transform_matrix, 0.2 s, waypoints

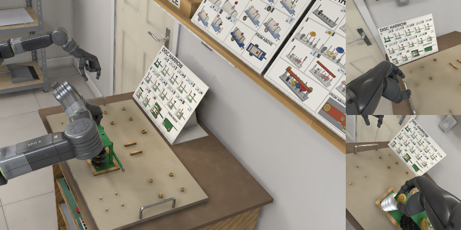R 483 51 150, 0 0 -100, 96 28 0, 23, tips 14 27 125, 25 65 126, 7 66 125, -10 43 56, -22 42 51. L 595 350 184, 0 -43 -90, -100 1 0, 22, tips 16 -21 124, 15 -73 126, 6 -43 74, -10 -40 66, -21 -39 59. Base. Camera 64 -1255 1157, 43 71 -56, 88 -46 9
right matrix: -0.282 0.960 -0.004 0.483 0.960 0.282 0.003 0.051 0.004 -0.003 -1.000 0.150; gripper: 0.023; thumb: 0.014 0.027 0.125; index: 0.025 0.065 0.126; middle: 0.007 0.066 0.125; ring: -0.010 0.043 0.056; little: -0.022 0.042 0.051
left matrix: -0.007 -1.000 0.000 0.595 -0.904 0.006 -0.427 0.350 0.427 -0.003 -0.904 0.184; gripper: 0.022; thumb: 0.016 -0.021 0.124; index: 0.015 -0.073 0.126; middle: 0.006 -0.043 0.074; ring: -0.010 -0.040 0.066; little: -0.021 -0.039 0.059
base: 0.000 0.000 0.000

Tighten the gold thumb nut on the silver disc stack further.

right matrix: -0.280 0.960 -0.005 0.483 0.960 0.280 0.003 0.051 0.004 -0.004 -1.000 0.150; gripper: 0.032; thumb: 0.015 0.021 0.125; index: 0.023 0.071 0.126; middle: 0.007 0.072 0.125; ring: -0.010 0.042 0.058; little: -0.021 0.041 0.052
left matrix: -0.007 -1.000 0.000 0.595 -0.904 0.006 -0.427 0.351 0.427 -0.003 -0.904 0.184; thumb: 0.016 -0.022 0.124; middle: 0.006 -0.044 0.074; ring: -0.010 -0.040 0.065
